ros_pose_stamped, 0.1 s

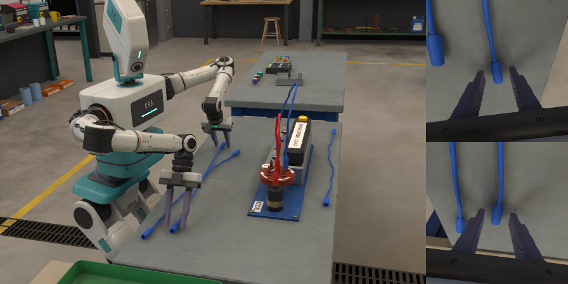R 434 -301 24, 9 -49 -87, 98 19 0, 44. L 277 345 24, -9 49 -86, -98 -19 0, 44. Base. Camera 1158 -1350 826, -44 81 -38, 88 47 -4
right_pose: {position: {x: 0.4341, y: -0.3015, z: 0.0240}, orientation: {x: 0.615, y: 0.744, z: -0.166, w: 0.200}}
right_gripper: {position: 0.0444}
left_pose: {position: {x: 0.2772, y: 0.3447, z: 0.0243}, orientation: {x: -0.745, y: 0.614, z: 0.200, w: 0.167}}
left_gripper: {position: 0.0445}
base: {forward: 0.0000, left: 0.0000, turn_left: 0.000}

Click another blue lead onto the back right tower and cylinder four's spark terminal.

right_pose: {position: {x: 0.4341, y: -0.3015, z: 0.0170}, orientation: {x: 0.615, y: 0.745, z: -0.165, w: 0.200}}
left_pose: {position: {x: 0.2772, y: 0.3447, z: 0.0173}, orientation: {x: -0.745, y: 0.614, z: 0.199, w: 0.167}}
base: {forward: 0.0001, left: 0.0000, turn_left: 0.000}
